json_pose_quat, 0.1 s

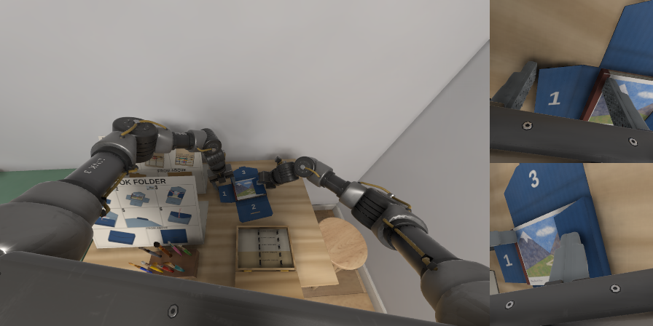R 587 1 817, 26 50 -83, 26 -86 -44, 0. L 559 169 801, -2 -14 -99, 37 -92 12, 80. Base. Camera 125 11 1503, 64 9 -76, 14 -99 0
{"right": {"position": [0.587, 0.001, 0.817], "rotation": [0.247, -0.950, -0.096, -0.163], "gripper": 0.000}, "left": {"position": [0.559, 0.169, 0.801], "rotation": [0.066, 0.980, 0.186, -0.024], "gripper": 0.080}, "base": [0.000, 0.000, 0.000]}

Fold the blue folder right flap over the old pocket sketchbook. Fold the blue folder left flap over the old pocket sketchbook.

{"right": {"position": [0.590, -0.003, 0.803], "rotation": [0.249, -0.949, -0.093, -0.170]}, "left": {"position": [0.558, 0.169, 0.801], "rotation": [0.088, 0.979, 0.185, -0.021]}}
